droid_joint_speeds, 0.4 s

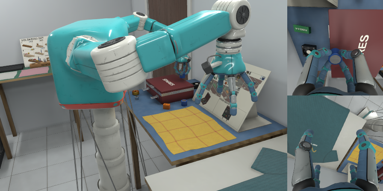R joints 67 81 -48 99 -82 103 125, 438 -416 343, 0 0 -100, 0 100 0, 126, tips 0 -73 123, 72 0 123, 0 72 123, -72 0 123. L joints 49 87 -68 99 -90 68 -89, 401 494 133, -1 0 -100, -38 -93 1, 30, tips 0 21 123, 21 0 123, 0 -22 123, -22 0 123. Torso joints 524. Base. Camera 274 -1046 620, -8 92 -37, 100 5 -7

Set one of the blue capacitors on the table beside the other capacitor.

[0.00, 0.00, 0.00, 0.00, 0.00, 0.00, 0.00, 0.00, 0.000, 0.000, 0.000, 0.000, 0.000, 0.000, 0.000, 0.000, 0.000, 0.000, 0.000, 0.000, 0.17, -0.36, 0.01, 0.38, -0.29, 0.21, 0.78, 0.88, 0.000, 0.000, 0.000, 0.000, 0.000, 0.000, 0.000, 0.000, 0.000, 0.000, 0.000, 0.000, 0.000, 0.000, 0.000, 0.000]
